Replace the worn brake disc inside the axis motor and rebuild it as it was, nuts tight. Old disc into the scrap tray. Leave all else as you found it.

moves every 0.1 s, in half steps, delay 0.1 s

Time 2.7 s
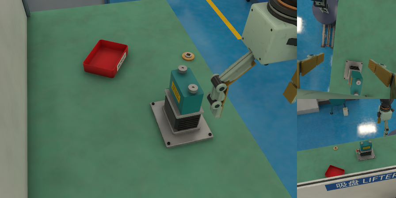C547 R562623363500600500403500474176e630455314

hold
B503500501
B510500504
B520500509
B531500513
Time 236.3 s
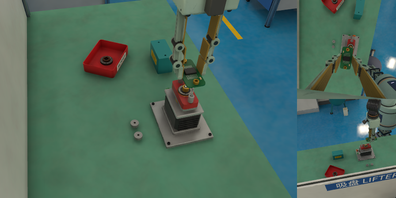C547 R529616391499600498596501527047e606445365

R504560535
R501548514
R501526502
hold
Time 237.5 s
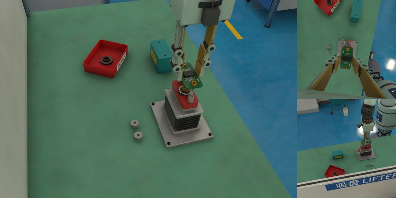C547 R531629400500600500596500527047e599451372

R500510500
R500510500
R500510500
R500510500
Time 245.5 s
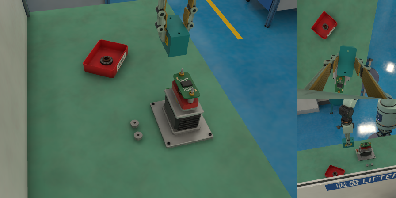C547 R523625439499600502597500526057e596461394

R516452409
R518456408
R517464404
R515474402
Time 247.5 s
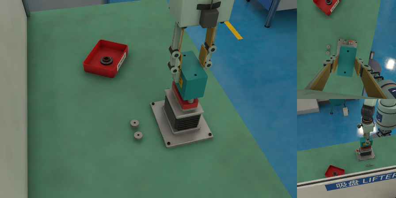C547 R530630400500600500597500526057e598452372

R500534500
R500532500
R501528502
R500516500
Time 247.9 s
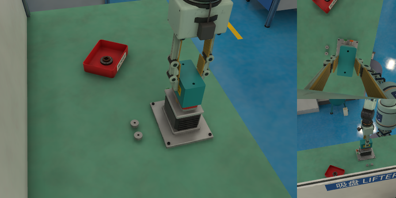C547 R530638400501600500597499526057e593456374

R500504500
hold
hold
hold
R500502500
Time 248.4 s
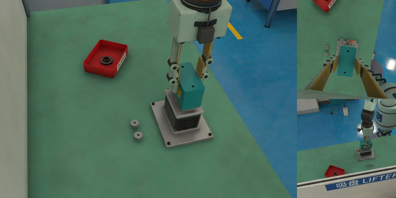C547 R530639400500600500597500526057e591457375

R500508500
R500510500
R500510500
R500510500
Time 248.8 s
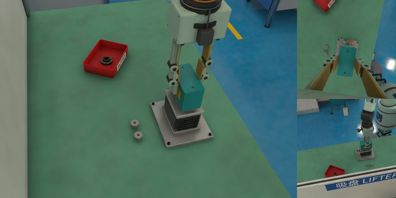C547 R530641400500600500597500526057e590458375

R500510500
R500510500
R500510500
R500510500
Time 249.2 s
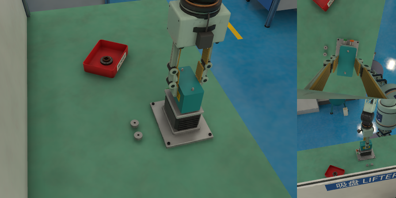C547 R530643400500600500597500526057e589459376

R500498500
hold
hold
hold
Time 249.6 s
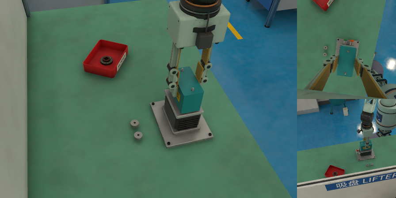C547 R530643400500600500597500526057e589459376

hold
hold
R500500500
hold
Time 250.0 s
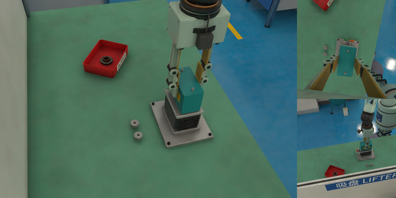C547 R530644400500600500597500526057e589459376

R500502503
hold
R500502500501500502500
R500504500
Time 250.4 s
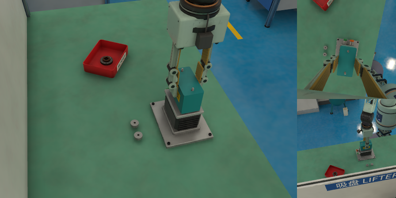C547 R530644400500600500597500526057e589459376

hold
hold
hold
R498502501
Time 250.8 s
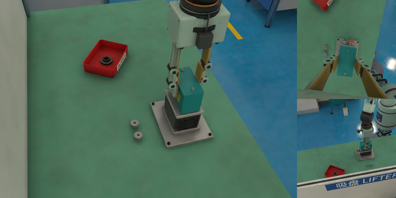C547 R530644400500600499597500526057e589459377

hold
R497502500
R498502497
hold
R500502497
R503502498
hold
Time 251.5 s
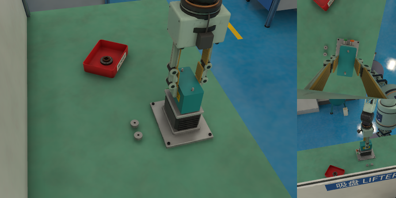C547 R530644400500600500597500526057e589459376

R503502500
R502502503
R501502504
hold
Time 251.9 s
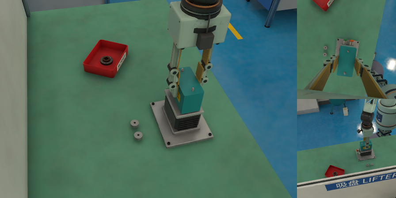C547 R531644400500600500597500526057e589459376

R498500501
R497500500
R499500498
hold
hold
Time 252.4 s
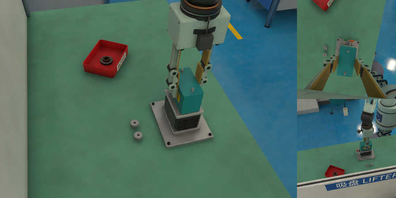C547 R530644400500600500597500526057e588459376

R500500500
R500504500
R500504500
R500498500
hold
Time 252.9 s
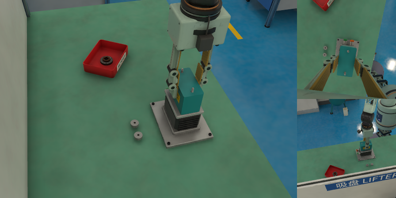C547 R530645400500600500597500526057e588460376

hold
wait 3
R500500500500500500514
hold
hold
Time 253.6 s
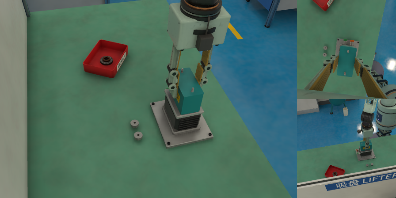C547 R530645400500600500597500526057e588460376

hold
R500498500
R500480500
R500460500
